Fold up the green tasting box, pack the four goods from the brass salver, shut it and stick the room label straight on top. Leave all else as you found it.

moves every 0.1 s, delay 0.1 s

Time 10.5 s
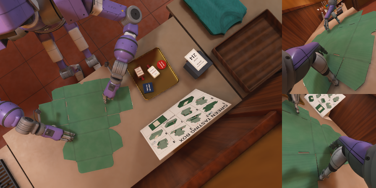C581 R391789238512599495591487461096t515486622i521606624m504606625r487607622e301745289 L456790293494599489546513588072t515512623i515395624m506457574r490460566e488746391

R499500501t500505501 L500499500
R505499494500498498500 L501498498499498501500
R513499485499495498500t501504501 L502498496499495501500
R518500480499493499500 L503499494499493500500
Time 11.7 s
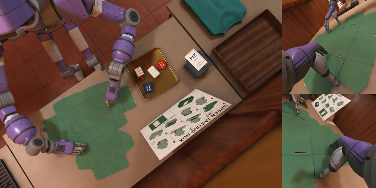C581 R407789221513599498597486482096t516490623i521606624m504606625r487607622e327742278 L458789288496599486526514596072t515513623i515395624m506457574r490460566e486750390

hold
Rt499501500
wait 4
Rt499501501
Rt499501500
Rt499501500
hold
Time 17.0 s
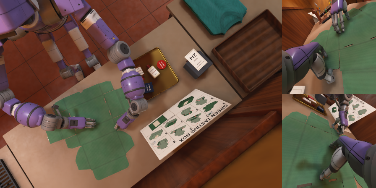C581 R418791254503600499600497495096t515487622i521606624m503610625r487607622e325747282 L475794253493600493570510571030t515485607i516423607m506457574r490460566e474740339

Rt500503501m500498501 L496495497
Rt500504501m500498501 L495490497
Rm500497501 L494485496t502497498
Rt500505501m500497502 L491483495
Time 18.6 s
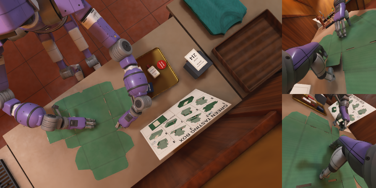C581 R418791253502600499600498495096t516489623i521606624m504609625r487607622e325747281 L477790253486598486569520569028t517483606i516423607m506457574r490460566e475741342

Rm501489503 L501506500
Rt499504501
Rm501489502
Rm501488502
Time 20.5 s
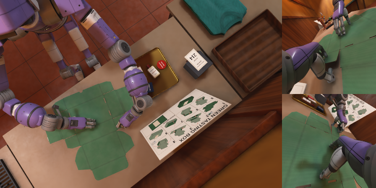C581 R418791253503600499600497495096t515489622i521606624m504607625r487607622e325747281 L477793253483597483569524569029t516483607i516423607m506457574r490460566e474742341

Rm501486502 L488501494
L482497491e499502500
L481488491
Rm501489502 L481480491
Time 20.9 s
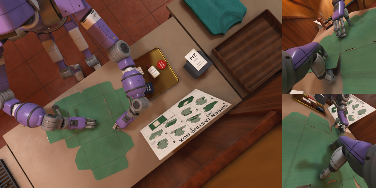C581 R418791253503600499600497495096t515489623i521606624m504604625r487607622e325747281 L471792251483597483569524569029t516483607i516423607m506457574r490460566e473743341

Rm501491502 L478477490
Rt500503500 L476479489
Rm501493503 L471484487
Rm501494503 L469493486
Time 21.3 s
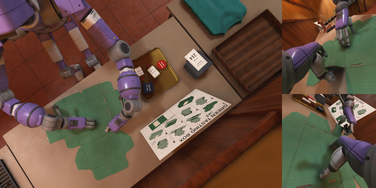C581 R418790253503600499600497495096t515490623i521606624m504603625r487607622e325747281 L462783247483597483569524569029t516484607i516423607m506457574r490460566e474742341

L468503485
Rt500503501m501495502 L472511486
L477518489
Rm502496501 L484521493
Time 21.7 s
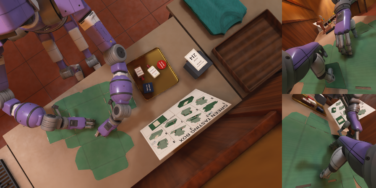C581 R418790253503600499600497495096t515491623i521606624m504603626r487607622e325747282 L449785241483597483569524569029t516484607i516423607m506457574r490460566e468744336

Rt500502501m502497501 L488520495
Rt500502500m501498501 L493516496
L497510498
Rm501499501
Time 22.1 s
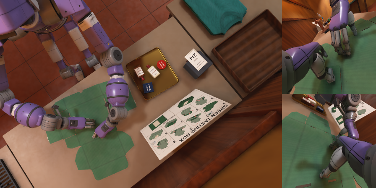C581 R418790253503600499600497495096t515491623i521606624m504603626r487607622e325747281 L444791239483597483569524569029t516483607i516423607m506457574r490460566e464746334

Rt500502501m501499501
Rm502500501 L501498499
L503481500
Rm501501501 L506464502501500500500e516487503
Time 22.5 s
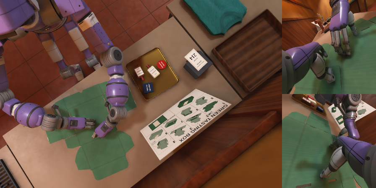C581 R418790253503600499600497495096t516491623i521606624m504603626r487607622e325747281 L444790239484597483569523569029t516483607i516423607m506457574r490460566e464746334

Rt500501500m501502501 L508457505502500499500
R498507502 L510463512502500498500
R498497502m501502501 L513479528502500498500
R497489507501502503500m501502500 L516492542502500499500
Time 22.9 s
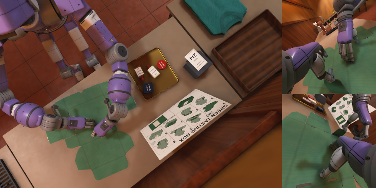C581 R417790253502600499600498495096t516492623i521606624m504605626r487607622e325746281 L448773244486598485569520569029t516483607i516423607m506457574r490460566e471740336

R493487520500508502500t500497500 L517499549502501499500
R487491531500513500500t500496500m499500499e476501506 L517501551502501499500
R485496536500515500500t500496500e475504510 L517503552502500499500
R487500532501513500500 L515505551502500499500
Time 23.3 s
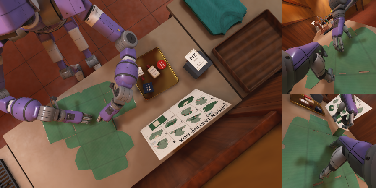C581 R413786263501600499598499481096t515489623i521606624m505606626r487607622e319746283 L456773265489599488570517570029t516483607i516423607m506457574r490460566e482744354

R492506521501508500500 L513510551502500499500
R496512511500504501500 L508517550502500499500
R499513504 L500524545502501499500
R500512501 L494531541503501499500
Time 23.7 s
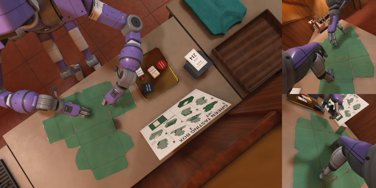C581 R410789271500600499596500471096t516488623i521606624m504606625r487607622e313749287 L460778286491599490570514570029t516483607i516423607m506457574r490460566e489744376

R500510499 L491535538503500499500e502497536
R499511500 L491531531502500499500
Rm499502501 L495519517
R499510500502500502500
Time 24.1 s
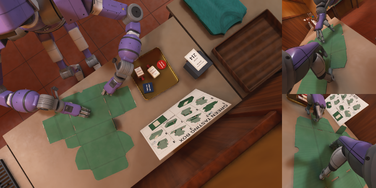C581 R410791271502600498596497471096t515487623i521606624m504605624r487607622e313750288 L457791302492599493570511570029t516483607i516423607m506457574r490460566e490743391

Rt500501500 L500501499500500500500
Rm499503501 L500500499
Rm499504501
Rt500502501
Rm499505501
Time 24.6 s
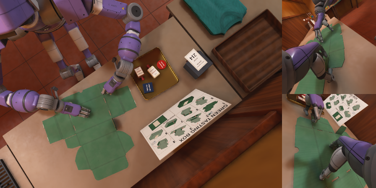C581 R411791271503600499596497471096t515487622i521606624m504604625r487607622e312751288 L456791302493599492570511570029t516483607i516423607m506457574r490460566e490743393

hold
hold
Rt500502500m500506500 L500508499
L499514498
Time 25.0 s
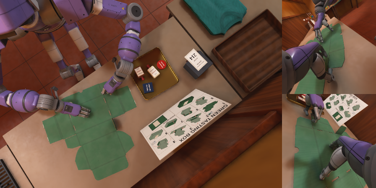C581 R411791271503600499596497471096t515487623i521606624m504604625r487607622e312751288 L456791302493599492570511570029t516483607i516423607m506457574r490460566e490743393

Rm499507500 L496511497
L494505497
Rt500502501 L494502497
Rt500503500 L494502497
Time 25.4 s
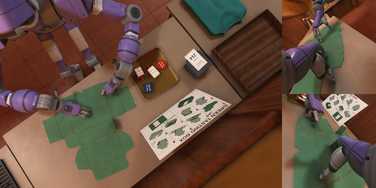C581 R410791271503600498596497471096t515488622i521606624m504605625r487607622e312751288 L455795301493599492570511570029t515483607i516423607m506457574r490460566e489745392

Rt500504501m499507501 Lt501500500
Rm500508500
Rt501505501 L497499498
L496496498t502498499
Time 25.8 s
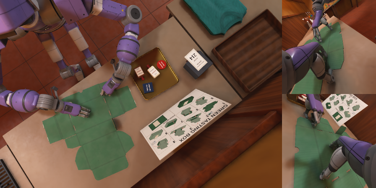C581 R410791271503600498596496471096t515488622i521606624m504606626r487607622e312751288 L454794301493599493570510570031t515485607i516423607m506457574r490460566e489745391

L495490497
Rm499504500 L494485497t503497498
Rm499503500 L491483496t503496498
Rm500502500 L489483495
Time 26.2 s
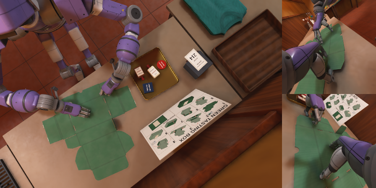C581 R410791271502600499596497471096t515488622i521606624m504610625r487607622e312750288 L454791300493599492571510570031t515486608i516423607m506457574r490460566e489744391

Rm500501501 L488484494t503496498
Rm500500501 L487487494t502495498
Rt503503501m500499501 L490494495
L495500498
